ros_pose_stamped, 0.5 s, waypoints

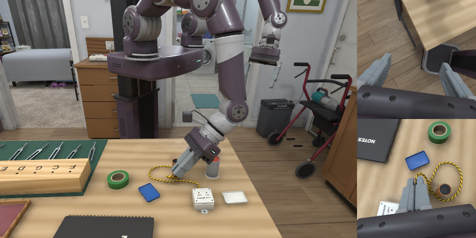R 336 -385 65, -43 -51 -75, -79 61 4, 5. L 419 33 238, -4 -40 -91, -100 1 4, 94. Camera 578 -792 438, -47 78 -42, 85 53 3
right_pose: {position: {x: 0.3357, y: -0.3846, z: 0.0648}, orientation: {x: 0.418, y: -0.836, z: 0.141, w: 0.327}}
right_gripper: {position: 0.0053}
left_pose: {position: {x: 0.4188, y: 0.0332, z: 0.2381}, orientation: {x: 0.693, y: -0.690, z: 0.130, w: 0.161}}
left_gripper: {position: 0.0940}

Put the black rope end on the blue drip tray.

right_pose: {position: {x: 0.2974, y: -0.4123, z: 0.0644}, orientation: {x: 0.314, y: -0.877, z: 0.112, w: 0.345}}
right_gripper: {position: 0.0001}
left_pose: {position: {x: 0.4190, y: 0.0334, z: 0.2380}, orientation: {x: 0.693, y: -0.690, z: 0.131, w: 0.161}}
